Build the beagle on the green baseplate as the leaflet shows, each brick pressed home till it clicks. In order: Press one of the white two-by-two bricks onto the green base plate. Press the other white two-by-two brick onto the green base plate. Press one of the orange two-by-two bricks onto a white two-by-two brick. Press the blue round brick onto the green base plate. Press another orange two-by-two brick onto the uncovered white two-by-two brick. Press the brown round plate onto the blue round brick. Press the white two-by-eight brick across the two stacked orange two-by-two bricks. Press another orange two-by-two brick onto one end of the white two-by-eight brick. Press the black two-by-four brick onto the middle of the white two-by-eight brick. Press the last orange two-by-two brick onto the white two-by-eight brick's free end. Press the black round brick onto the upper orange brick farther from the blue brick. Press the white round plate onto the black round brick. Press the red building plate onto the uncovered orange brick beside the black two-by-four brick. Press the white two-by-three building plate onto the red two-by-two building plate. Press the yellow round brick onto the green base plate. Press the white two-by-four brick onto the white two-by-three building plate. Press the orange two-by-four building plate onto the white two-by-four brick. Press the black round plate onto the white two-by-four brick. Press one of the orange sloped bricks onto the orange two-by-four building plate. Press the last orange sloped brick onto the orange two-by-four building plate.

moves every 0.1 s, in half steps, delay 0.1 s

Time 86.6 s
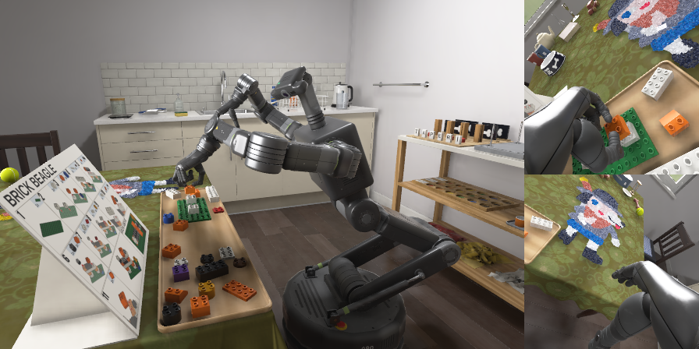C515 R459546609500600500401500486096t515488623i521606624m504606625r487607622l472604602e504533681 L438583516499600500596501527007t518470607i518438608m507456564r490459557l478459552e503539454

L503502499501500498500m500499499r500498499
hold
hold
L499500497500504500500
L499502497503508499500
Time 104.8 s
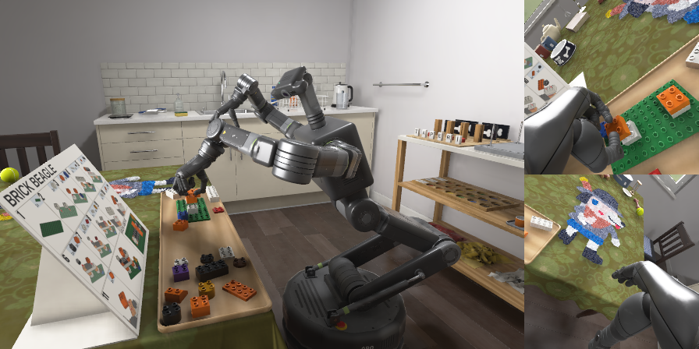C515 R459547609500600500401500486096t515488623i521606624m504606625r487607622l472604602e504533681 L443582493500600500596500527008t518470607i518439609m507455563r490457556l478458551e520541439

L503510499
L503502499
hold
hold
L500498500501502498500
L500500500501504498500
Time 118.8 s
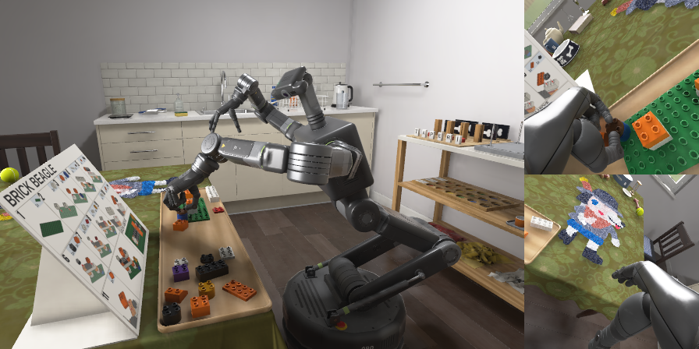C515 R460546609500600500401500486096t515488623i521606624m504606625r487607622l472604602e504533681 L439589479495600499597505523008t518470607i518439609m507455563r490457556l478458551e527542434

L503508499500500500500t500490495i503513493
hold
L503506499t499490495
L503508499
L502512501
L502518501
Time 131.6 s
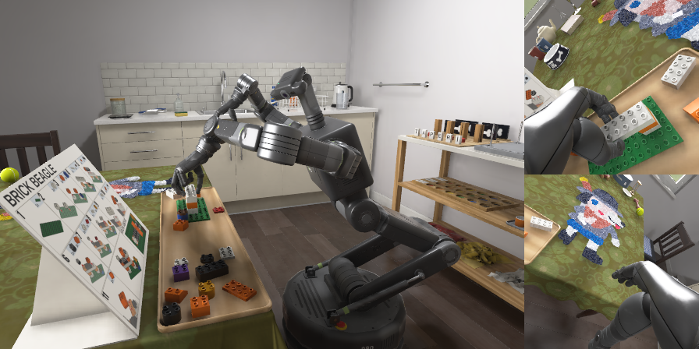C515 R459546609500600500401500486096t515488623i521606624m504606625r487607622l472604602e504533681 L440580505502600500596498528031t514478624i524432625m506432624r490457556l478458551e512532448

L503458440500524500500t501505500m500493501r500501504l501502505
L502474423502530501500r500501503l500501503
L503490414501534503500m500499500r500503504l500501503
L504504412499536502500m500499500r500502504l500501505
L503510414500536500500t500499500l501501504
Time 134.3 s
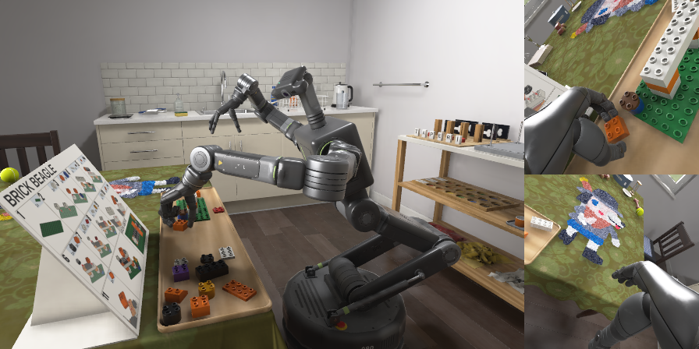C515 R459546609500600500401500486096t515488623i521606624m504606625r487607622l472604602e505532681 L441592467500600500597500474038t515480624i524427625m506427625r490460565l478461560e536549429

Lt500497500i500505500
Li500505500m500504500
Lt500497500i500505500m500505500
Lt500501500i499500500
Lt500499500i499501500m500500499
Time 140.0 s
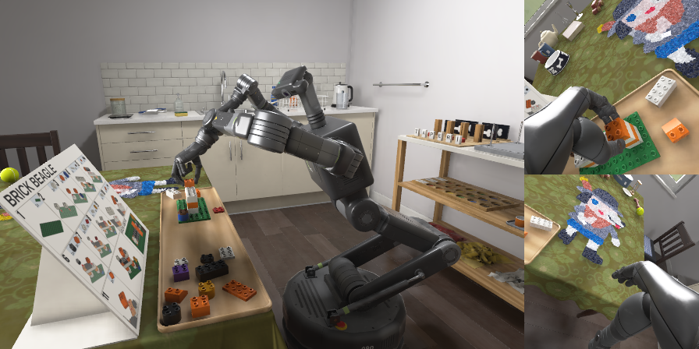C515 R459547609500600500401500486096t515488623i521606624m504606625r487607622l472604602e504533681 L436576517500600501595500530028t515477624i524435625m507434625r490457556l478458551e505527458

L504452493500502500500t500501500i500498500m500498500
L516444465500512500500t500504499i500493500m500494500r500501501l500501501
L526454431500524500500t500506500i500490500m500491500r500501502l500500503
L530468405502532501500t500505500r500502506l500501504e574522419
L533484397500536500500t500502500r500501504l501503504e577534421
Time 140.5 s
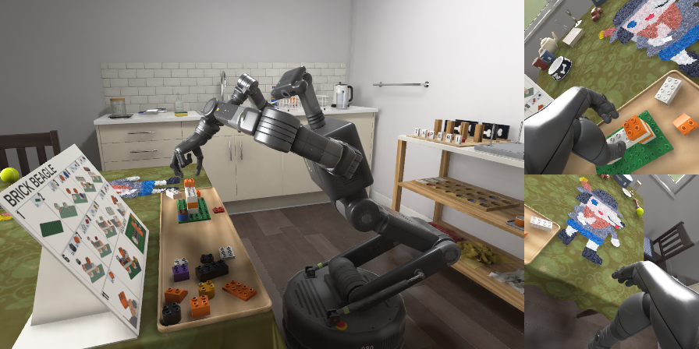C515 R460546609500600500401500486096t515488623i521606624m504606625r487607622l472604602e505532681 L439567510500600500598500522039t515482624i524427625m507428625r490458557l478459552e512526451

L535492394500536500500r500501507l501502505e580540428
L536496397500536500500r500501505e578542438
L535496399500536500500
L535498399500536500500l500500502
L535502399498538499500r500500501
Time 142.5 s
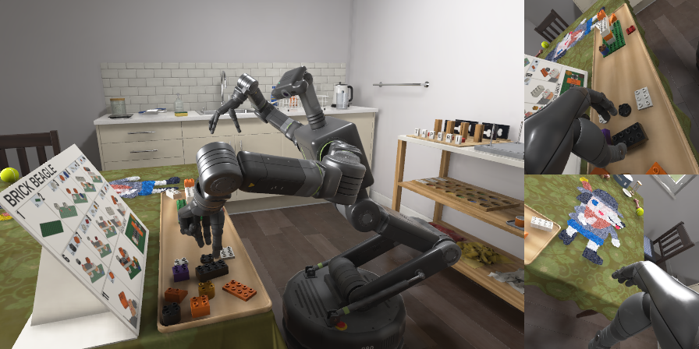C515 R459546608500600500401500486096t515488623i521606624m504606625r487607622l472604602e504532681 L472582408500600500552500415045t515483624i524423625m507424625r490460566l478461560e543550427

L502516501
L501504503500500500500
hold
hold
hold
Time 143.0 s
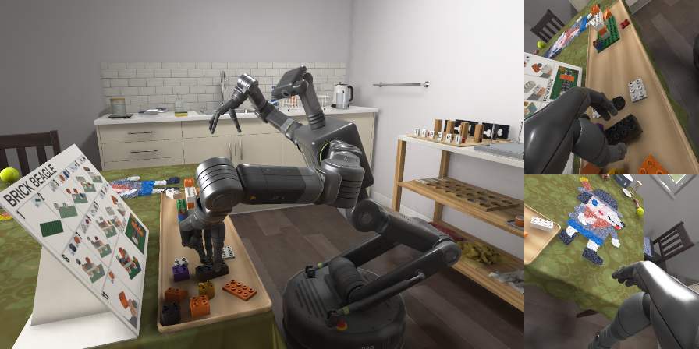C515 R459546609500600500401500486096t515488623i521606624m504606625r487607622l472604602e505532681 L472587407500600500551500414045t515483624i524423625m507424625r490460566l478461560e543551427

hold
hold
L502496504
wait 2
L501496503
hold
L502504501
L503516502500502500500
L505524503
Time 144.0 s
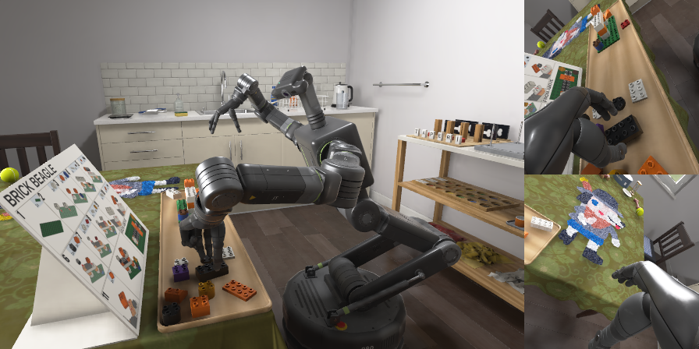C515 R459546609500600500401500486096t515488623i521606624m504606625r487607622l472604602e504532681 L472587407500600500551500414045t515483624i524423625m507424625r490460566l478461560e543552427

L503520502
L502512501e502498501
hold
hold
hold
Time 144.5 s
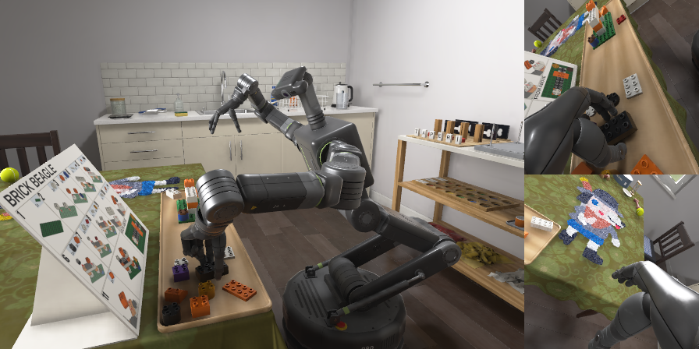C515 R459547609500600500401500486096t515488623i521606624m504606625r487607622l472604602e504533681 L472592407500600500551500414045t515483624i524423625m507424625r490460566l478461560e544552427

hold
Lt500495500i500505500m500504500
hold
Li500505500m500504500
Lt500497500i500505500m500504500
Lt500497500i500505500m500504500
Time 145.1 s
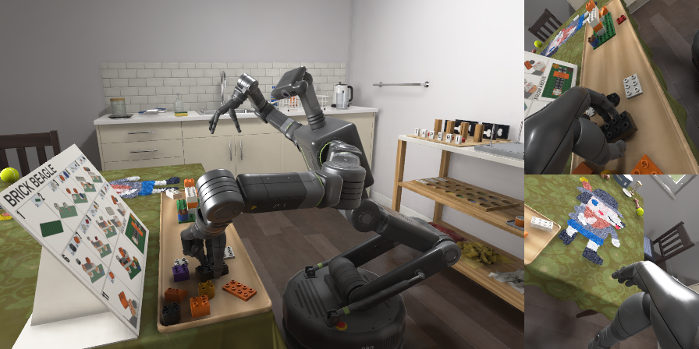C515 R459546609500600500401500486096t515488623i521606624m504606625r487607622l472604602e504533681 L472592407500600500551500414037t515479624i524428625m507427625r490460566l478461560e544552427

Li500505500m500504500
Lt500497500i500505500m500504500
Lt500501500i500503500m500504500
Li500500499m500504500
Lt500493499i499504499m499502499r500500499l501500499
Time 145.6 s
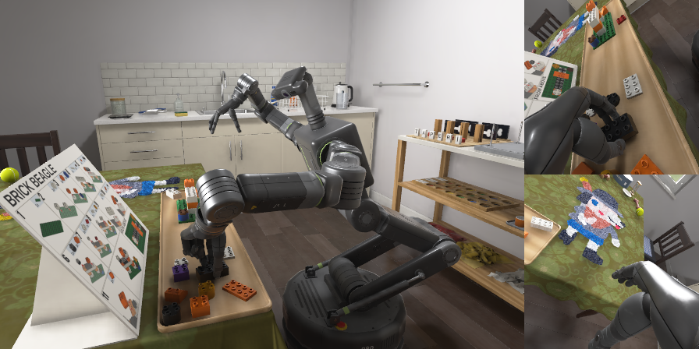C515 R459546609500600500401500486096t515488623i521606624m504606625r487607622l472604602e504533681 L472592407500600500551500414030t515478624i524434626m507433625r490460566l478461560e544552427

Lt501484497i499507498m499504498r500500497l501500497
Lt502478494i498510497m499506497
L502484504t502480495m500507497r500500497l501500497
L501460506i499511497m500509497r500500497l501500497
L495436518500494500500i499512497r500500497
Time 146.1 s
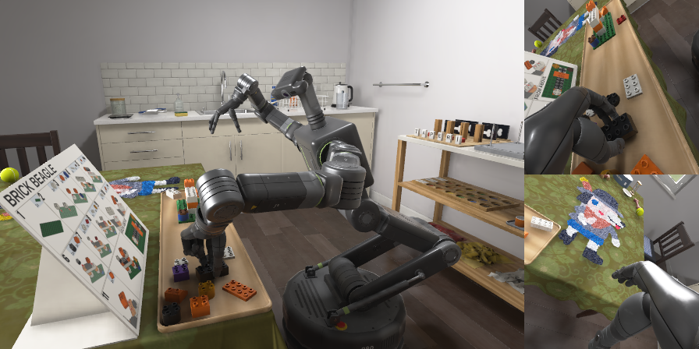C515 R459546608500600500401500486096t515488623i521606624m504606625r487607622l472604602e504533681 L472591407500600500551500414027t515475624i523434625m506433625r490460563l479461557e544552427

L487420542500484500500r500500497l500500498
L481424566498474499500m500508497r500500497l500500498
L476436585500468500500
L471452596500464500500r500499498l500499498
L470464598500462500500e522494495
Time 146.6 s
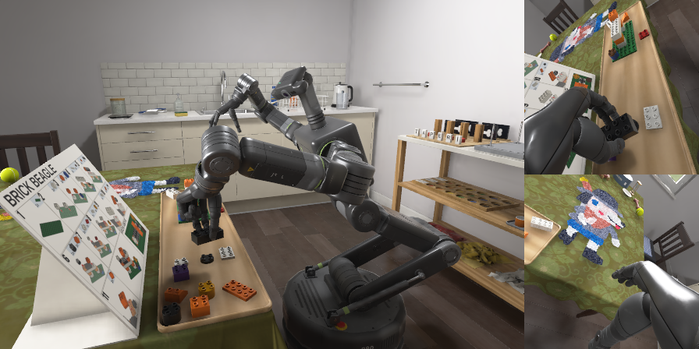C515 R460546609500600500401500486096t515488623i521606624m504606625r487607622l472604602e504533681 L468574420501600500564499423027t515476624i524435625m507434625r491460559l479461553e548549426

L470472602502462501500e513492499
L471478600502462501500r499499499l500499499e504492500
L471484600500460500500e492490502
L469486599500460500500e482486505
L469490599502462501500r500499499l500499499e473484509
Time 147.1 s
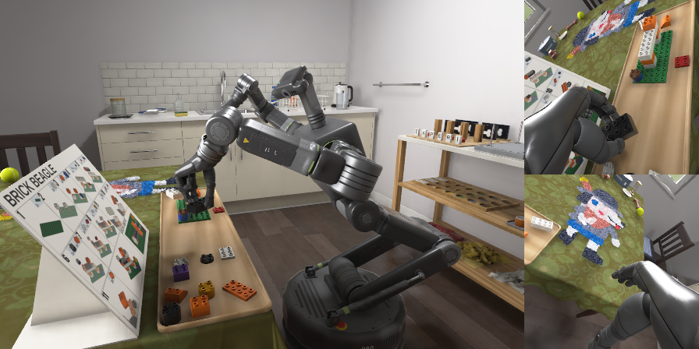C515 R459546609500600500401500486096t515488623i521606624m504606625r487607622l472604602e505532681 L460567446500600499587499450027t515476624i524435625m507434625r490459557l479459552e551547426

L469492599502462501500e461476513
L471494600500460500500
L471492600500460500500
L469496599502462501500
L469498599502462501500e430460538
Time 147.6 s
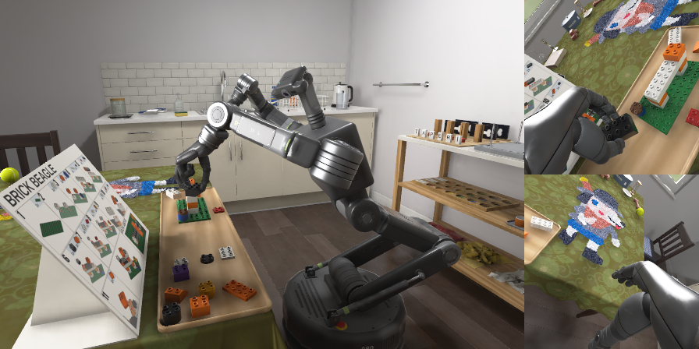C515 R459546609500600500401500486096t515488623i521606624m504606625r487607622l472604602e504532681 L451566472500600499599499483027t515476624i524435625m507434625r490458556l478458551e540540430

L470502598500462500500e425452549
L470504598500460500500
L473510590501464503500
L477522576501468503500
L484526554500478500500
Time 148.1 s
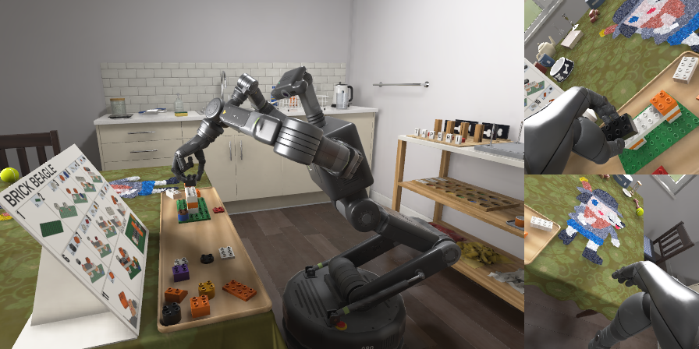C515 R459546609500600500401500486096t515488623i521606624m504606625r487607622l472604602e504533681 L443567498500600500598500517027t515476624i524435625m507434625r490458556l478458551e520530443

L492528528500488500500
L499520509
L503510499
hold
hold
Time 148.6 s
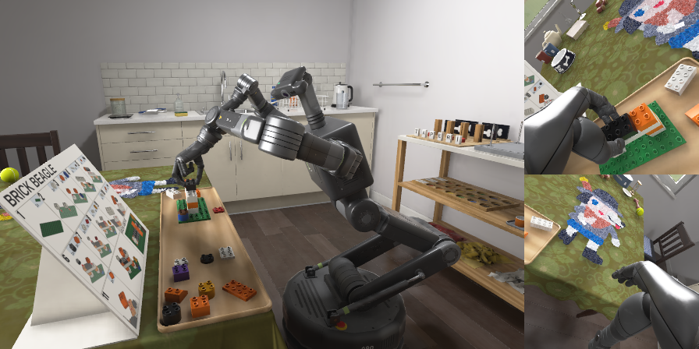C515 R459547609500600500401500486096t515488623i521606624m504606625r487607622l472604602e504533681 L440574505500600499596500528027t515476624i524435625m507434625r490458556l478458551e513529449

hold
hold
hold
L502498497
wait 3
L501498503502496501500
L498500503503492502500
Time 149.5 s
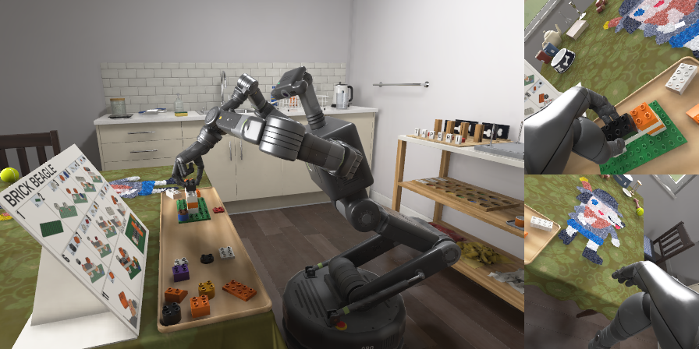C515 R459547609500600500401500486096t515488623i521606624m504606625r487607622l472604602e504533681 L440574505500600500596500528027t515476624i524435625m507434625r490458556l478458551e513530448

L499502502503494502500
hold
L503502499
L504502500
L504502500
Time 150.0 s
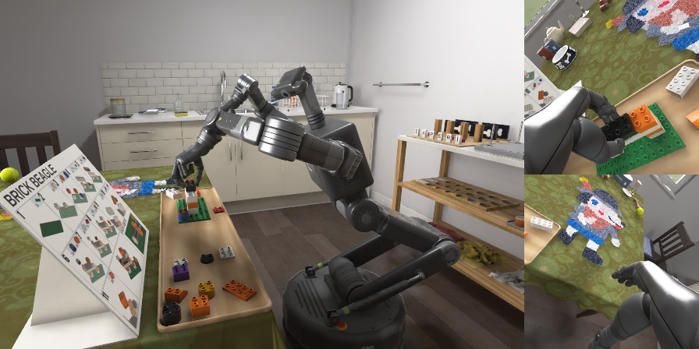C515 R459547609500600500401500486096t515488623i521606624m504606625r487607622l472604602e504533681 L440575506499600502595501531027t515476624i524435625m507434625r490458556l478458551e512530449

L502500501
L498500499e496496507
L497500498e500492504
L499500497e498498503
L502502497
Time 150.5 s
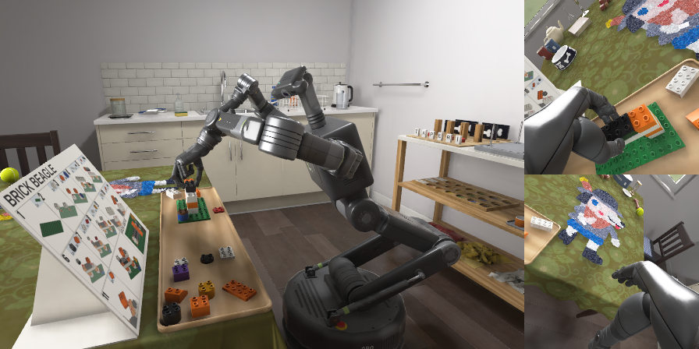C515 R460546609500600500401500486096t515488623i521606624m504606625r487607622l472604602e505532681 L440575506499600501595501531027t515476624i524435625m507434625r490458556l478458551e512529449

L504504498
L504508500
hold
hold
L503514499t503476493i498514496m499509497r500499500
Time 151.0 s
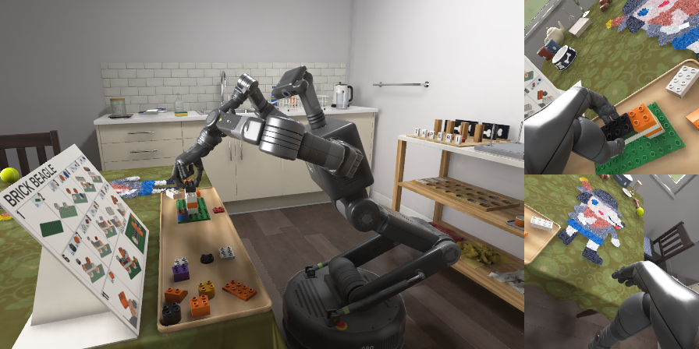C515 R460547609500600500401500486096t515488623i521606624m504606625r487607622l472604602e505532681 L440575506498600501595501531026t515476624i524435625m507434625r490458556l478458551e512530449

L503520499t504465486i497520493m499515494l500500501
L504524500t505463485i497520492m499516494
L503528499t505462485i497521492m499517494
L503532499t504463485i497520493m499518493
L503530499
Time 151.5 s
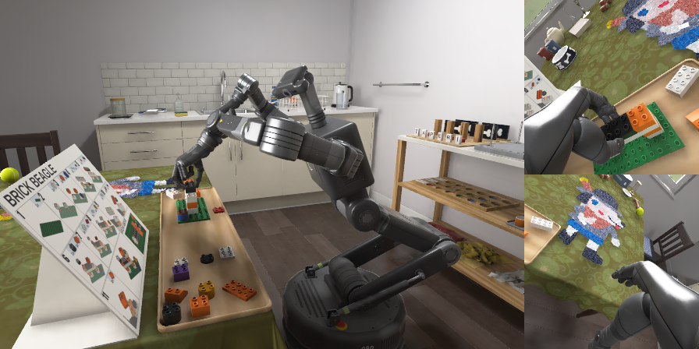C515 R460547609500600500401500486096t515488623i521606624m504606625r487607622l472604602e504532681 L440576506497600502595502531025t515475624i524435625m507434624r490457556l478458551e512530449

L503532499
hold
hold
hold
L506514499t502480494i498510497m499509497
L506500499t500499500i500500501m500500501
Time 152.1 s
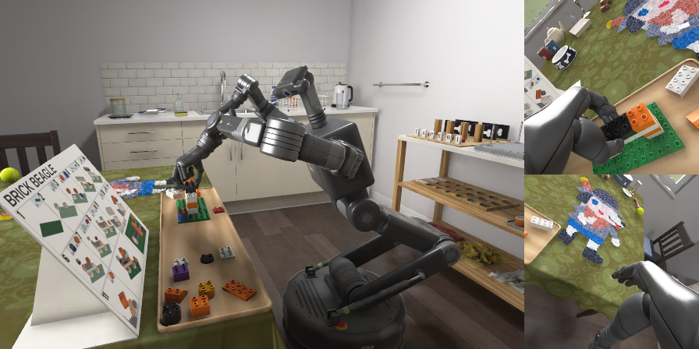C515 R460547609500600500401500486096t515488623i521606624m504606625r487607622l472604602e504533681 L439577506497600502595502531025t515475624i524436625m507435624r490457556l478458552e512531449

L504498500t500501500i500499500m500499500
L504496500t500501500i500498500m500498500
L504482500t500501499i500498499m500498499
L504466500t500502500i500498500m500498500
L504458500t500506500i500492500m500493500r500501502l501502502
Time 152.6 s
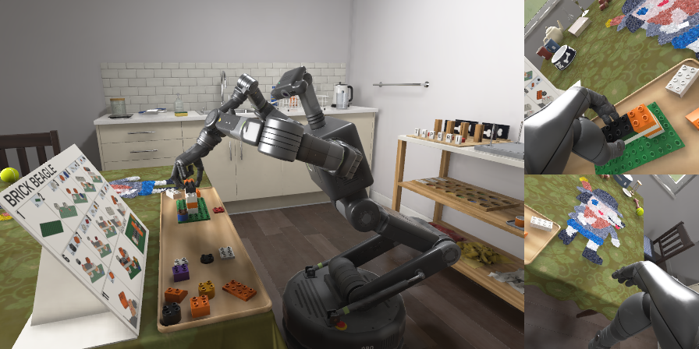C515 R459546609500600500401500486096t515488623i521606624m504606625r487607622l472604602e504532681 L440574506499600502595501531031t514478624i524433625m507432624r490457556l478458552e512530449

L503462499t501504500m500494501r500503504l500501503e505478508
L500476500t501502500m500495501r500502506l501502505e502488504
Lr500501504e498498503
Ll500500502
Lr500500502l500500502
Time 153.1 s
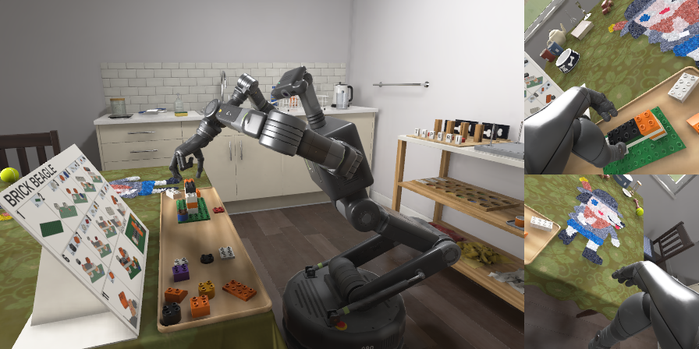C515 R459546609500600500401500486096t515488623i521606624m504606625r487607622l472604602e505532681 L440568506499600501595501531042t515482624i524425625m507425625r490460562l479461556e513527450

L503498499r500500502
Lr500500502
Lt500500501i500498501
Lt500507502i498491502m499508497
Lt499517501i495480501m498522480r500500501l500500501
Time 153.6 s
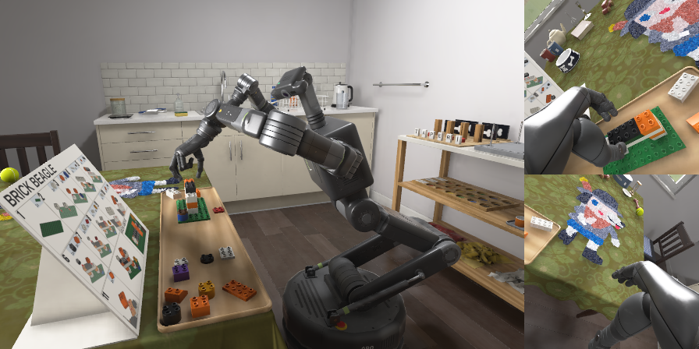C515 R459546609500600500401500486096t515488623i521606624m504606625r487607622l472604602e504533681 L440568506499600501595501531043t515483624i524424626m507425625r490460565l478461558e513527450

Lt500525499i493476498m499530461
Lt500523497i494479496m501521455r500500501
Li496488497m501508471
hold
Lm500500496
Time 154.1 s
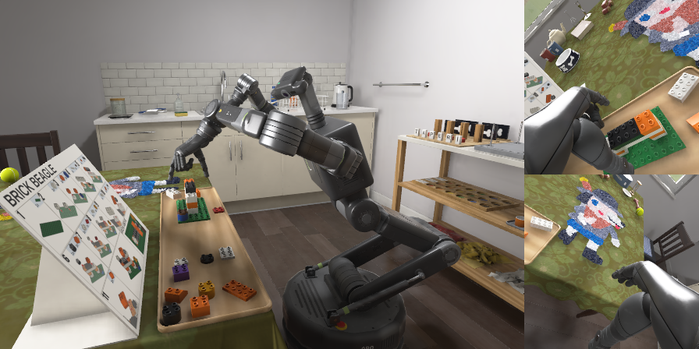C515 R459546609500600500401500486096t515488623i521606624m504606625r487607622l472604602e504533681 L440568506499600501595501531071t515511623i516394624m506456577r490460566l478461559e513527450

hold
hold
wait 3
L504480486t500490502i499504501
L511464469t500485502i499509502
L518462438t500484498i499511501
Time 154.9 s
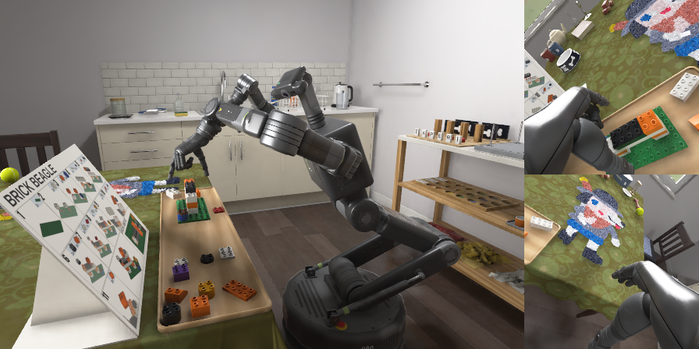C515 R459547609500600500401500486096t515488623i521606624m504606625r487607622l472604602e504533681 L440566504499600501595501531066t515507624i515397624m506456574r490460566l478461559e514526449

L522472410t500488493i500513498
L526484393t500489486i500512493e561520449
L529490392t501490485i501512486e565524451
L529494392498500499500t501490489i501511485e564526456
L529498392t501494494i502510489e562534459
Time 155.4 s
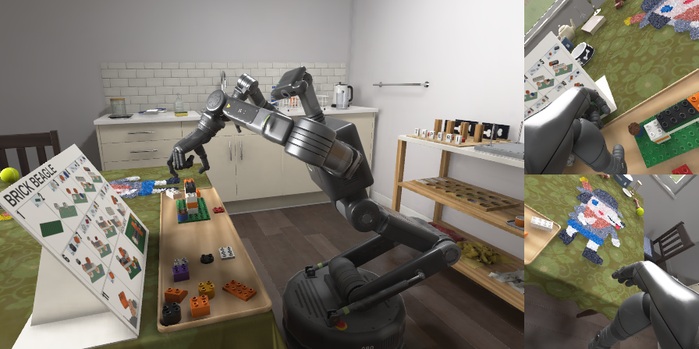C515 R459547609500600500401500486096t515488623i521606624m504606625r487607622l472604602e504533681 L446561479499600502595501531034t516486610i515418615m506456574r490460566l478461559e528530438

L528498394t500497498i501505495e560532465
L527502391t500496499e560532470
L526500393t500499500i500502500
L528502394t501492499i501508498m500500498r500500499l501500499
L529504392t500498500i500503500m500500501r500500501l501500501
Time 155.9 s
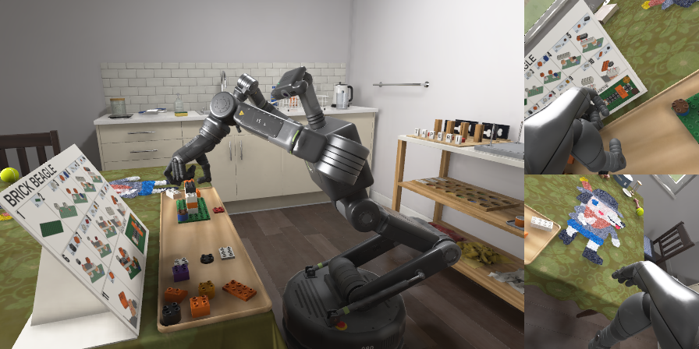C515 R459546609500600500401500486096t515488623i521606624m504606625r487607622l472604602e504533681 L453561451499600501595501531023t516480606i517426607m506456574r490460566l478461559e544539429

L528506394498502499500t501494498i501506498m500500499r500500499l501500499
L527508396t500503500i500498501m500500501r500500501l500500501
L527510396t500502501
L528512394
L529514395e523510498
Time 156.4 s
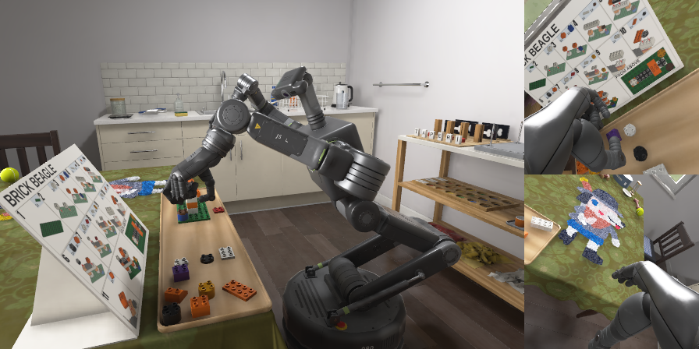C515 R459546609500600500401500486096t515488623i521606624m504606625r487607622l472604602e504533681 L460564422500600501595500530020t517478606i517429607m506456574r490460566l479461560e555546425

L528518394e518506498
L527522399
L526532400
L525538402
L523548410
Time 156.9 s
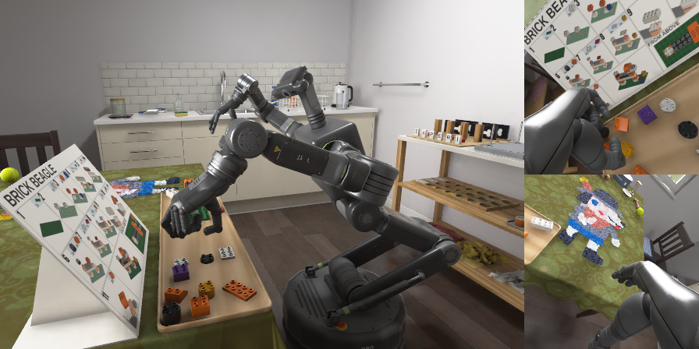C515 R460546609500600500401500486096t515488623i521606624m504606625r487607622l472604602e505532681 L467571394500600501595500530020t517478607i517429607m506456574r490460566l479461560e559549424

L520558420
L516564442
L511562464
L506550483
L502534497
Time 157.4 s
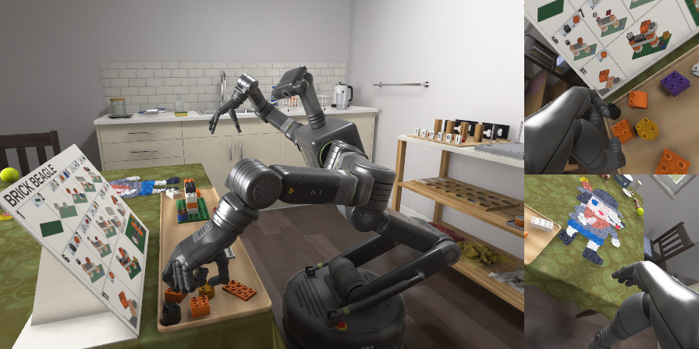C515 R459546608500600500401500486096t515488623i521606624m504606625r487607622l472604602e505532681 L471588377500600501595500530020t517478607i517429607m506456574r490460566l479461560e559552424

L502516501
hold
hold
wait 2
L501496506
L501494506
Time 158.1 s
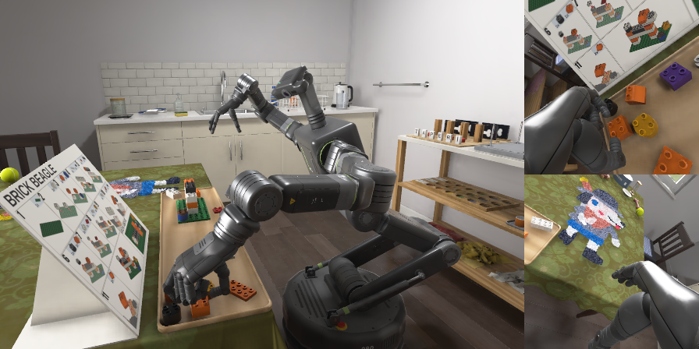C515 R459546609500600500401500486096t515488623i521606624m504606625r487607622l472604602e505532681 L472591377500600500595500531020t517478607i517429607m506456574r490460566l479461560e560554424

hold
hold
hold
L501502503
L500506504500502500500
L501508503
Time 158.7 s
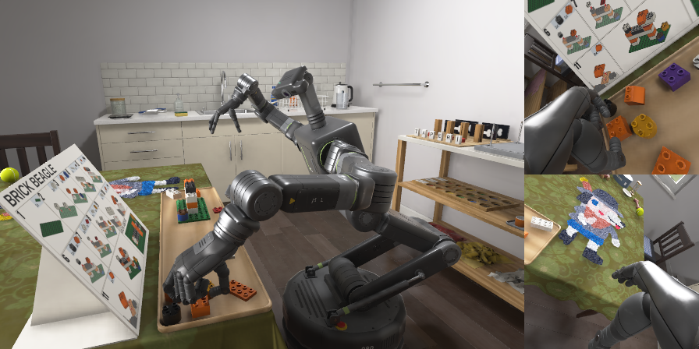C515 R459546609500600500401500486096t515488623i521606624m504606625r487607622l472604602e505532681 L471592378500600500595500530020t517478607i517429607m506456574r490460566l479461560e560554424

L501504503
hold
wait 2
L502498501t501495500i500504501
hold
Li500505500
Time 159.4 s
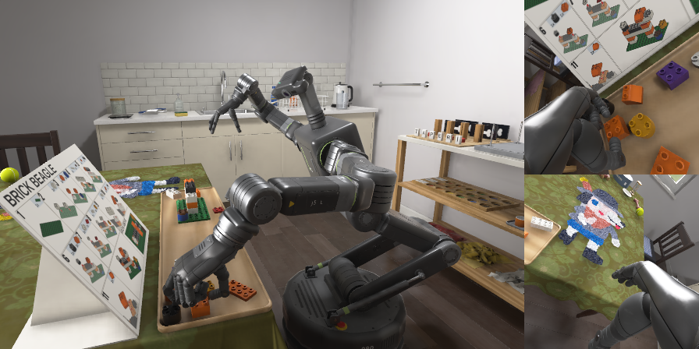C515 R459546609500600500401500486096t515488623i521606624m504606625r487607622l472604602e505532681 L471593378500600500595500530019t517477607i517429607m506456574r490460566l479461560e560554424

Lt500498500i500505500
Li501505500
Lt500498500i501505500
Lt500497500
Lt500499499i500503499
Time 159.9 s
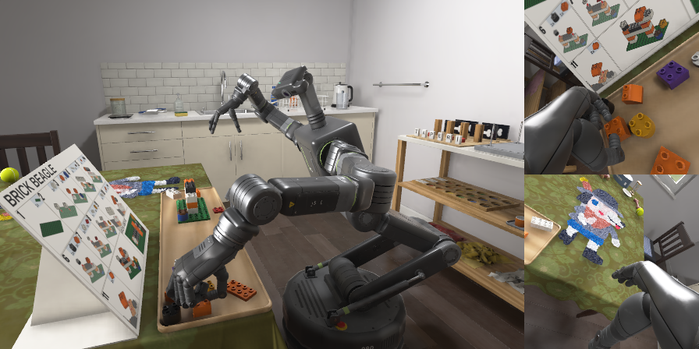C515 R459546609500600500401500486096t515488623i521606624m504606625r487607622l472604602e505532681 L471593378500600500595500530012t517473607i518436608m506456574r490460566l479461560e560554424

Lt501494497i501507497m500500498r500500497l500500498
Lt501491496i502510495m500500497
L502482504t501490496m500500497r500500497l501500497
L501460506t501489496i502510495m500500497r500500497
L497438519t501490495i501511495m500500497r500500497l501499498
